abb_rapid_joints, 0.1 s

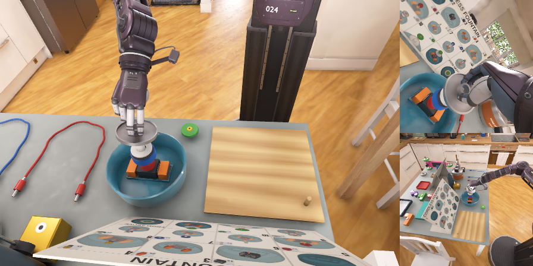R joints 109 52 -118 92 63 -35 36, 633 -234 1039, 29 -10 -95, 91 35 24, 21, tips 12 23 104, 20 55 105, 4 57 105, -9 36 47, -18 35 43. Torso joints 675. Base. Camera 922 28 1433, -60 -25 -76, -32 95 -6
MoveAbsJ [108.8,51.8,-117.6,91.9,63.3,-34.5,35.9], vmax, fine, tool0;
g_MoveTo 20.9;
Set_thumb [12.1,22.5,104.0];
Set_index [20.1,54.7,105.0];
Set_middle [4.3,57.3,105.3];
Set_ring [-8.7,36.1,47.2];
Set_little [-18.3,35.1,42.6];
Set_torso [674.8];
Set_base [0.0,0.0,0.0];

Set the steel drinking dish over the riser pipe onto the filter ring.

MoveAbsJ [107.1,52.1,-117.1,92.7,58.7,-33.9,39.3], vmax, fine, tool0;
g_MoveTo 6.3;
Set_thumb [13.7,48.5,94.1];
Set_index [18.0,42.1,100.9];
Set_middle [5.1,42.1,99.1];
Set_ring [-9.0,35.5,46.9];
Set_little [-17.8,34.3,43.2];
Set_base [-0.1,-0.1,0.0];
